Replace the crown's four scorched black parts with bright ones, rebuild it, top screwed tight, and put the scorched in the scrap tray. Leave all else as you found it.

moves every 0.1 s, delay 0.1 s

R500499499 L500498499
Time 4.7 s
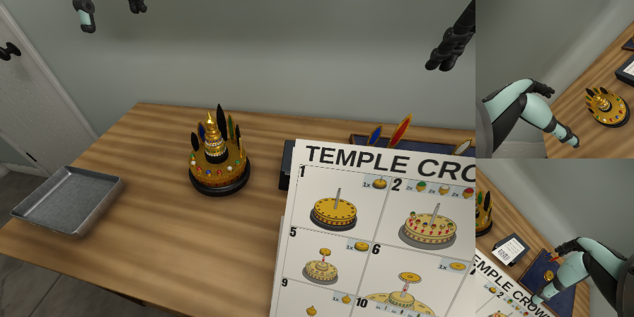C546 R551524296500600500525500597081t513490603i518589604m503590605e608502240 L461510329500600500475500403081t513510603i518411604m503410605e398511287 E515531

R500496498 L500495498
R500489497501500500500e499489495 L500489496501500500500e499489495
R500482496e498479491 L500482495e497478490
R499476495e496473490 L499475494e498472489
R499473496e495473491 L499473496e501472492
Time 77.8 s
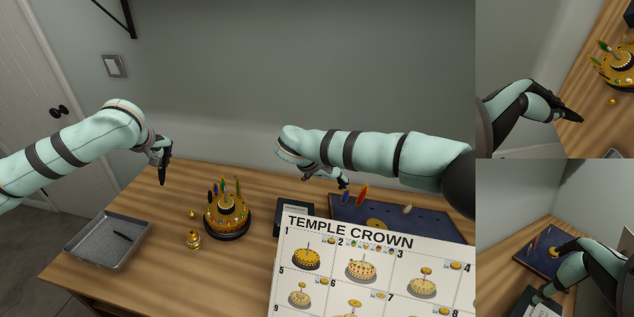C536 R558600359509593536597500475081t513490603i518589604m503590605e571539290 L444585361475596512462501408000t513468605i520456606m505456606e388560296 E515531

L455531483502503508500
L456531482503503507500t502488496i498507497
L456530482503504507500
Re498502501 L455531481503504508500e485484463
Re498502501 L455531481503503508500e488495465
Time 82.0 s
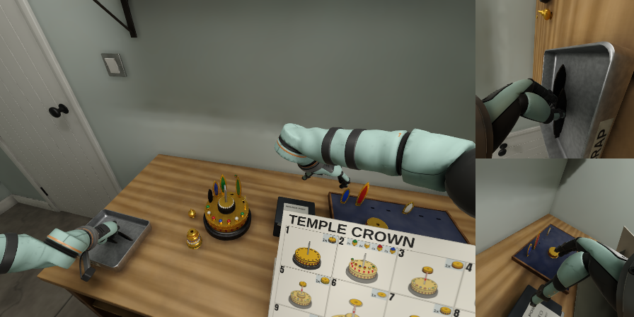C536 R559599358510593536597500475081t513490603i518589604m503590605e572539289 L394642344453584527450500413000t514468605i521456606m505457606e372551270 E515531

L500497498t500496499i499502499m500502499
L501497499t500501500i500499500m500499500
L501495499
L501484499t500501500i500498500m500498500
L501472499t500502500i500497500m500498500
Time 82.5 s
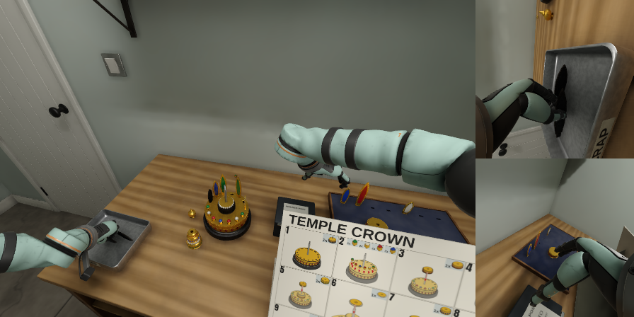C536 R559599358510593536597500475081t513490603i518589604m503590605e572539289 L394640343453584527450500413003t514470605i520455606m505456606e372550270 E515531

L501461498t500505500i500494500m500494500
L505456499500503500500t499509499i500490499m500489499
L523463506497513496500t499507499m500489499
L541475512494523493500t499504499
L544484514494525493500i500497500m500497500
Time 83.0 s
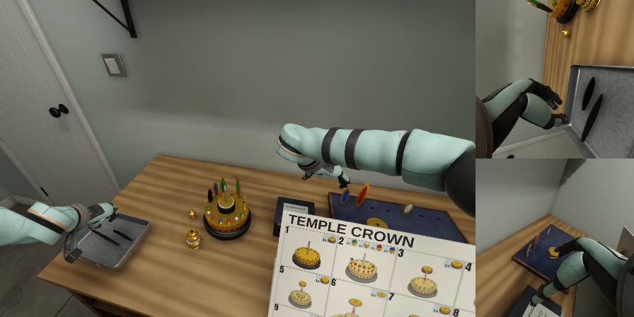C536 R559599358509593536597500475081t513490603i518589604m503590605e572539290 L401622346460587530439499421020t513478605i520445605m505445605e374533269 E515531

L541489513494523493500
L540490513494523494500
L542490513493523495500
L544490513492524495500
L549489514491526495500
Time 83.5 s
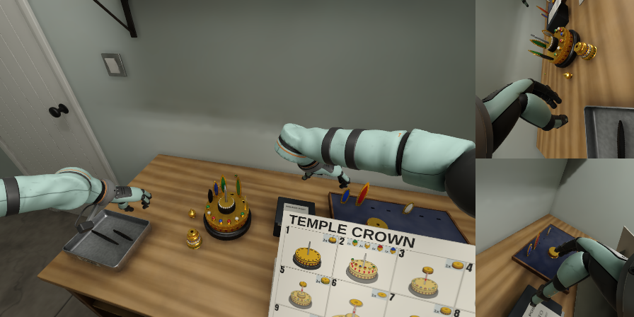C536 R559599358510593536597500475081t513490603i518589604m503590605e572539289 L425616354483594530411498455022t513478604i520443605m505443605e375541274 E515531

L554488516490529496500e521538542
L556488518489531497500e533536550
L557487518488531498500
L557487517488530501500
L556488517489529503500
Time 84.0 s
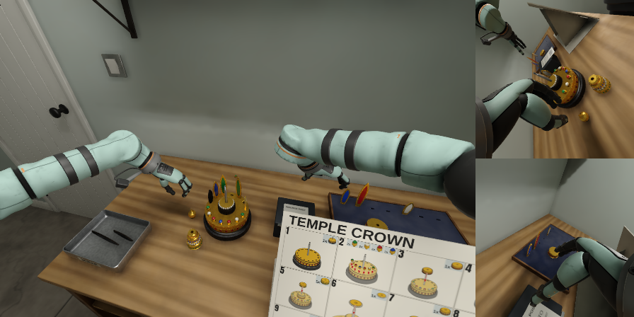C536 R559599358510593536597500475081t513490603i518589604m503590605e572539289 L458611364502599511401500516022t513478604i520443605m505443605e397562304 E515531

L548489514491525503500
L536491509494519503500
L520494504497511502500
L506497500
L500499499
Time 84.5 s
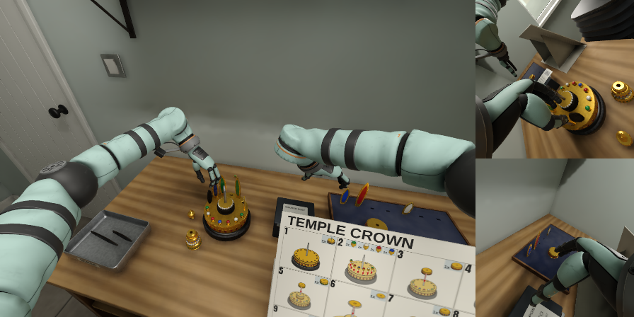C536 R558599358509593536597500475081t513490603i518589604m503590605e571539289 L474607369501600500411501545022t513478604i520443605m505443605e420562317 E515531

hold
Lt500499500
L501507499500500501500t500497500m500501500
L500520499t500493499i499502500m500503499
L499527498t500498500i499500500m500501500
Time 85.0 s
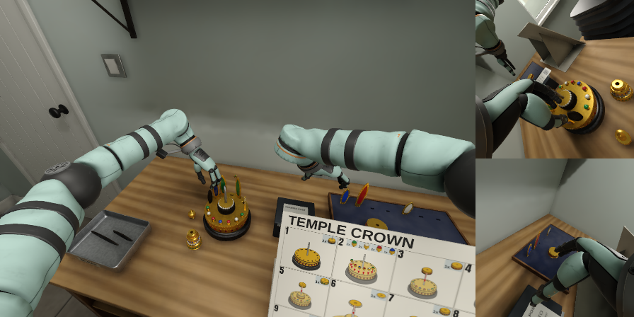C536 R558599358509593536597500475081t513490603i518589604m503590605e571539289 L474612369500600500411500545019t513476604i520444605m505444605e422565318 E515531

L499528498t500501500i500501500
L500520498
L501507498
hold
hold
